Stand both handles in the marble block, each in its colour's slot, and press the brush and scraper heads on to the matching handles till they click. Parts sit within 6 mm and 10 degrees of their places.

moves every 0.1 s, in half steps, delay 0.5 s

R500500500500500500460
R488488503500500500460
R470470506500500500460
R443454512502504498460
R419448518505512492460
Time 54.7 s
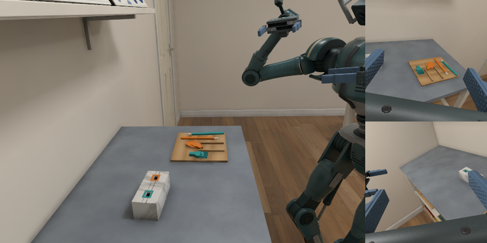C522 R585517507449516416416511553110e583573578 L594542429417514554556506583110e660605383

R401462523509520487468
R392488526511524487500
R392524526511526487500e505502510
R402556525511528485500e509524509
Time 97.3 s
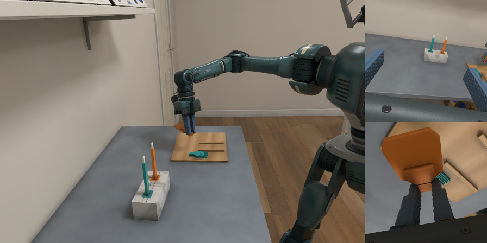C522 R504606492502596472563521575016e560552556 L607542369402514517518506598110e686605353

R490470473517490533500
R490470473519490533500
R490470471519490533500
R490472471520492533500
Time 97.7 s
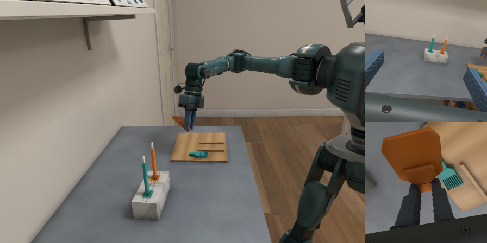C522 R502599486479596480551528581016e560551556 L607542369402514517518506598110e686605353

R490472471520492533500
R490472469522492530500e474486468
R489472467522494530500e469482460
R489472465524494530500
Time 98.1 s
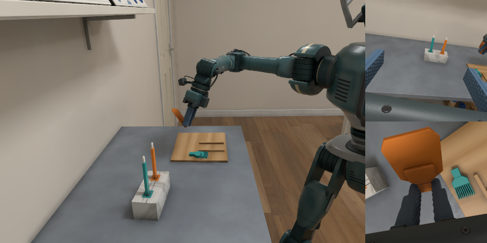C522 R500593481457590490538528588016e557550553 L607542369402514517518506598110e686605353

R489476463524494530500
R487478461524496528500
R487484461524496526500
R485492461524498524500
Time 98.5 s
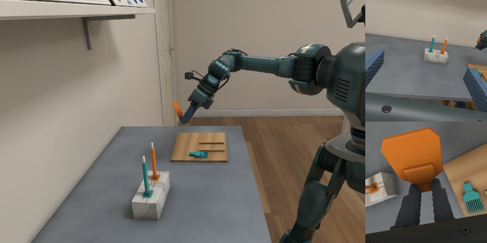C522 R498587474438578500526522594016e551548546 L607542369402514517518506598110e686605353

R488500471520498521500
R493504481513498513500
R495504492505498508500
hold
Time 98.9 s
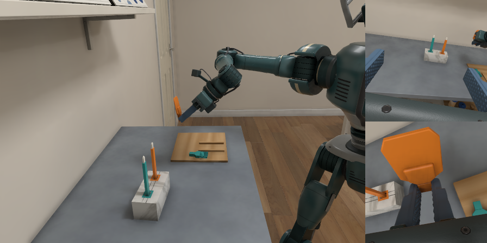C522 R495582466422562510520510598016e544545534 L607542369402514517518506598110e686605353

R500502500500500500500
hold
R498500496
R487498481
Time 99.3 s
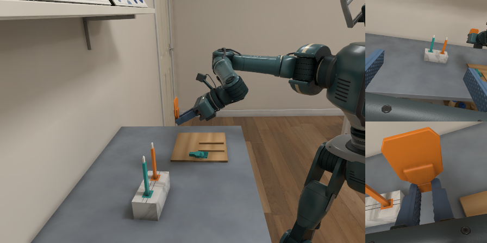C522 R493582461415550516518500598016e540545527 L607542369402514517518506598110e686605353

R475496462e487488459
R461494439e483482437
R452492425502500500500e482486423
R450494420
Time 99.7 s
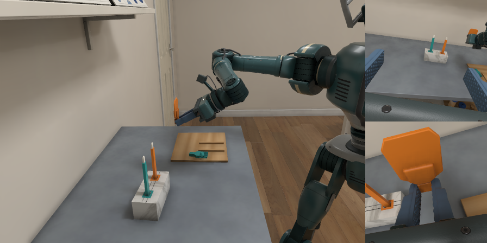C522 R493582460415550515518500598016e540545526 L607542369402514517518506598110e686605353

R452498423
R459502433
R466504444
R477508462
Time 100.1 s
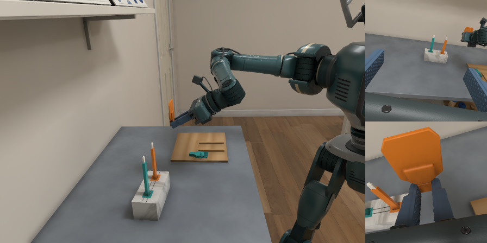C522 R487581451415550516518500598016e537543514 L607542369402514517518506598110e685605353

R486510477
R493506490
R498502496
hold
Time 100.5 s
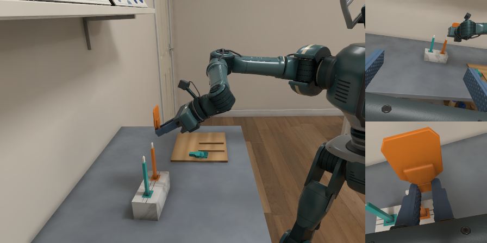C522 R477581436415550517518499598016e535543499 L607542369402514517518506598110e685605353

hold
R500506500
R500510500
R500512500
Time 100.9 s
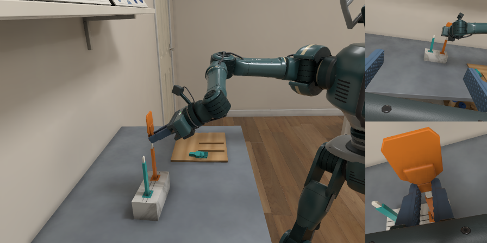C522 R475583431415550516518499598016e535544496 L607542369402514517518506598110e685605353

R500510500
R500510502
R500508502
R500508500
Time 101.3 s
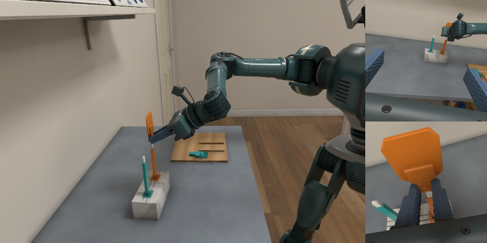C522 R475584431415550516518499598016e535545495 L607542369402514517518506598110e685605353

R500508500
hold
hold
R500502500
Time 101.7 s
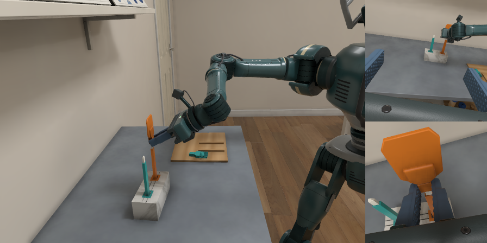C522 R475586431415550516518499598016e535546496 L607542369402514517518506598110e685605353

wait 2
R500506500
R500510500
R500514500
R500516500
R498514500500500498500
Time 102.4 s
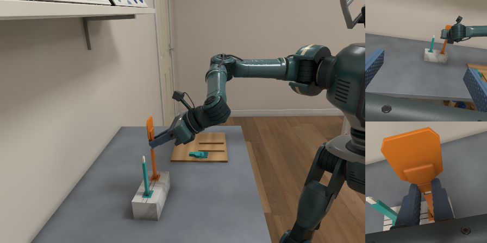C522 R475587431415550516518499598016e535546495 L607542369402514517518506598110e685605353

R500516500
R500520500
R500522502
R500526502
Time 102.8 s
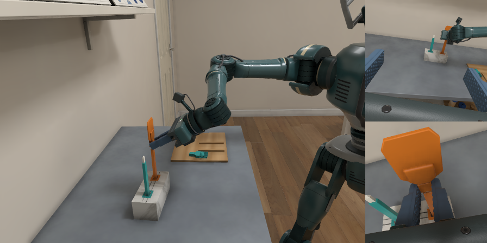C522 R475588431415549516518499598016e535547495 L607542369402514517518506598110e685605353

R498524502
R500526502
R498530502
R498534502
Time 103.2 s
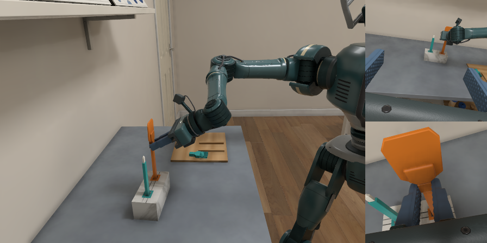C522 R475589431414549516518500598016e535548495 L608542369402513517518506598110e685605353

R496504500500500498500
R498504500502500494500
hold
R500506500500500498500
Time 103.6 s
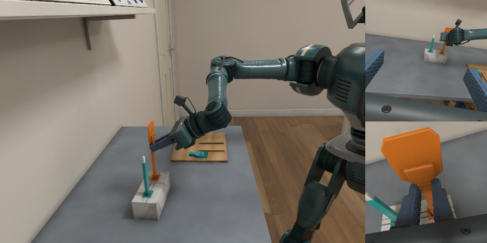C522 R475590431414548516518500598016e535548495 L608541369402513517518506598110e685605353

hold
hold
R498502500500500500500
hold
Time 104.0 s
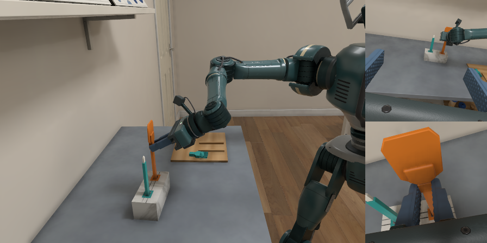C522 R475590431414549516518500598016e535548495 L607542369402514517518506598110e685605353

hold
R500502500
R500500500
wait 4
R498500500500500500524
hold
R500500500
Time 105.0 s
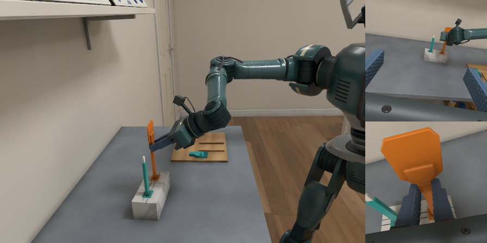C522 R475590431414549516518500598016e535548495 L607542369402514517518506598110e685605353

hold
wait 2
R512502501500500498500
R536504501502500496500
R561506513500500496500
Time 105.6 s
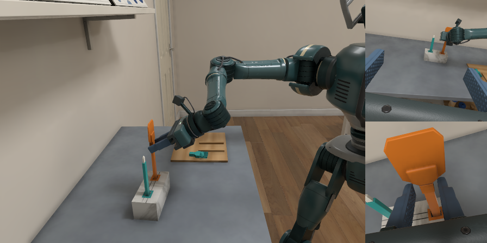C522 R474590431414549516518500598040e535548495 L607542369402514517518506598110e685605353

R581506534500500494500
R585508560499500490500
R576512579497502488500
R563518592497502488500e513500589
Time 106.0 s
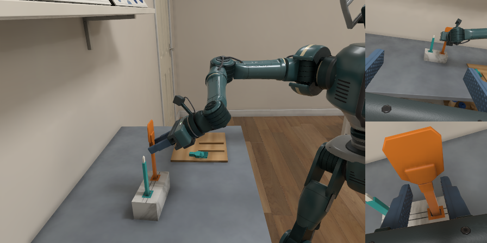C522 R476590431415550516518500598040e535548496 L607542369402514517518506598110e685605353

R552524600499502486500e520502601
R542528603499502486500e528508604
R534532604497502486500
R530542602497502486500
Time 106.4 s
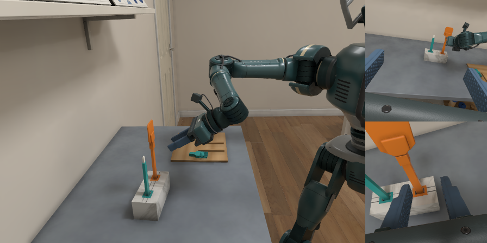C522 R493591440417554515518499598040e535548508 L607542369402514517518506598110e685605353

R523550599499502486500
R517560589499500486500
R510570575497500488500
R506570554499500490500
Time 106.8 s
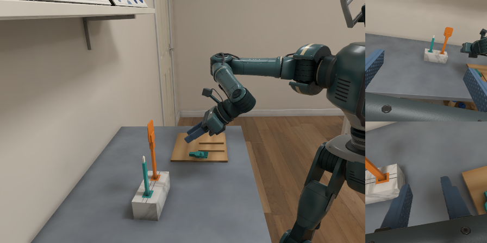C522 R503596461423562515518499598040e541550529 L607542369402514517518506598110e686605354

R502556528500502494500
R501536510500500496500
R500516502500500498500
hold
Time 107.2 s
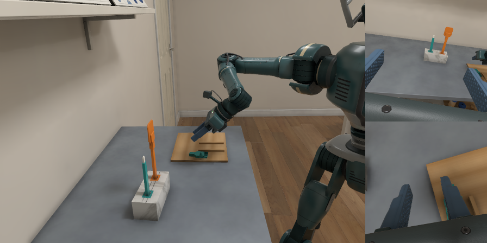C522 R507607481429569514519499598040e552553547 L607542369402514517518506598110e686605354

R500500500
hold
R494504502500500500489
R482514505
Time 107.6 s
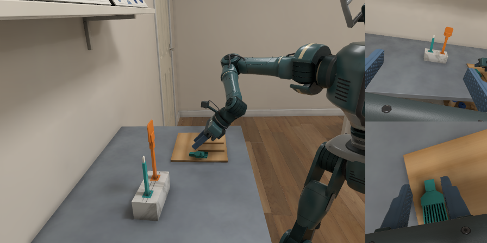C522 R507618486432572514519499598040e553554549 L607542369402514517518506598110e686605354

R479526508500502502500
R482534505
R488532503
R494526502498500502500
R498516502
